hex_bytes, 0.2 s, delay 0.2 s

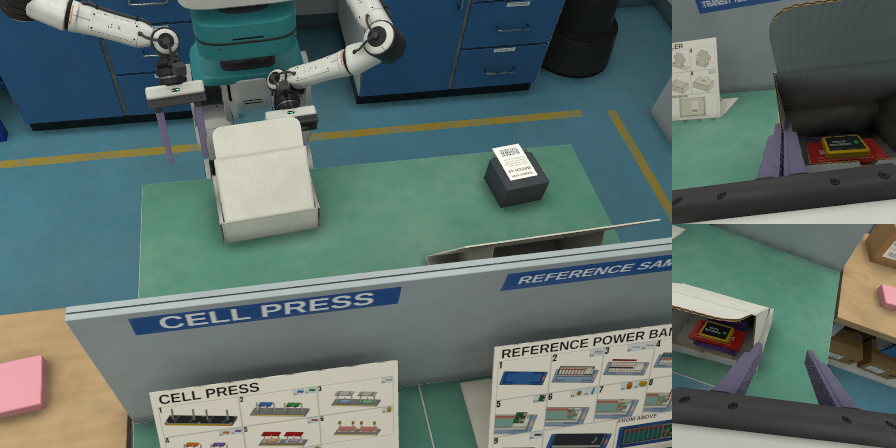R -314 1101 1003, 16 76 -63, -94 -7 -33, 70. L -43 1170 1027, 25 25 -93, -96 -3 -27, 2. Base. Camera 1272, 3 81 59, 100 -3 0

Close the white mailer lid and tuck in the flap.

8A084777588971044C74E800800800800800800FFF800800800
